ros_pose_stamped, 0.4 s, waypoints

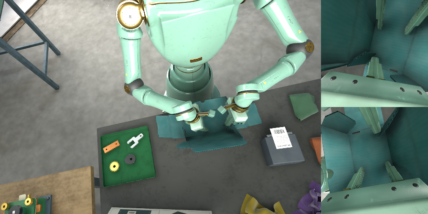R 442 -35 18, 2 43 -90, 100 -4 0, 61. L 473 67 30, 19 -26 -95, -98 3 -21, 0. Base. Camera 737 -169 941, -42 -5 -91, 18 97 -14
right_pose: {position: {x: 0.4425, y: -0.0351, z: 0.0176}, orientation: {x: -0.704, y: -0.675, z: -0.158, w: 0.151}}
right_gripper: {position: 0.0611}
left_pose: {position: {x: 0.4730, y: 0.0675, z: 0.0304}, orientation: {x: 0.677, y: -0.718, z: 0.162, w: 0.018}}
left_gripper: {position: 0.0000}
base: {forward: 0.0000, left: 0.0000, turn_left: 0.000}

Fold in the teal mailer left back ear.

right_pose: {position: {x: 0.4402, y: -0.0356, z: 0.0035}, orientation: {x: -0.703, y: -0.678, z: -0.151, w: 0.151}}
right_gripper: {position: 0.0596}
left_pose: {position: {x: 0.4871, y: 0.0616, z: 0.0216}, orientation: {x: 0.679, y: -0.720, z: 0.143, w: -0.002}}
base: {forward: 0.0003, left: -0.0004, turn_left: 0.000}
